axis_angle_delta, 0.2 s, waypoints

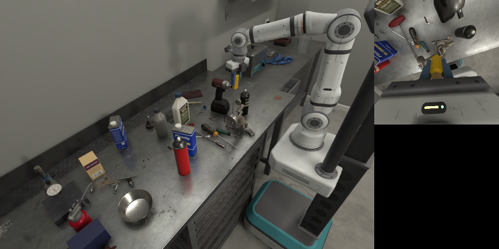R 442 101 313, 5 -1 -100, -25 -97 0, 25. Base. Camera -59 950 853, 56 -53 -64, -74 -67 -10

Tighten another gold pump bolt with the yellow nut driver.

position: -0.3 0.0 -0.2; rotation: -0.17 -0.98 0.01 1.1; gripper: 1.5
